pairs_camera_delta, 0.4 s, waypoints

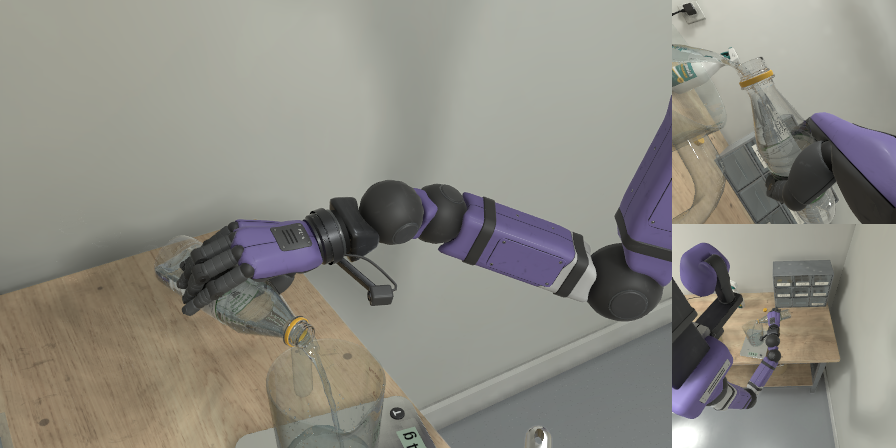R -139 92 855, -75 61 26, -50 -26 -83, 38, tips 17 22 121, 20 80 123, 3 71 123, -13 77 119, -27 78 107. Base. Camera 739, -2 -83 -56

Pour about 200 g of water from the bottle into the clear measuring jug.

position x=+0 y=-1 z=-1 rotation rx=+0.1 ry=+0.0 rz=+0.0 grip=-14 thumb thumb_x=+1 thumb_y=+28 thumb_z=-9 index index_x=+0 index_y=-7 index_z=+0 middle middle_x=+1 middle_y=-13 middle_z=-4 ring ring_x=+0 ring_y=-3 ring_z=-1 little little_x=+0 little_y=-1 little_z=+0 | base forward=+0 left=+0 turn_left=+0.0
